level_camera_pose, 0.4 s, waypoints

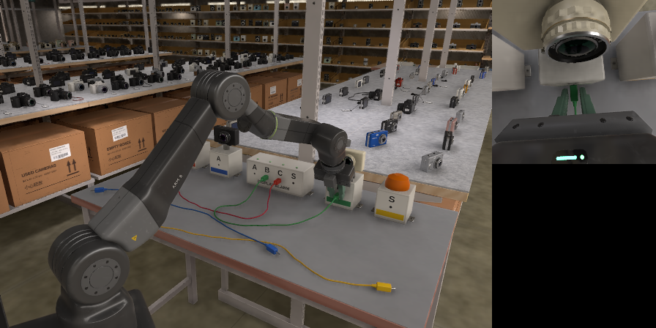R 285 514 1089, 24 90 36, 84 0 -55, 22. Base. Camera 570, 0 35 94, 100 0 0
R571629522524590536584500445022 B500500500

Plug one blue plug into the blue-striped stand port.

R571628522524590536584500445030
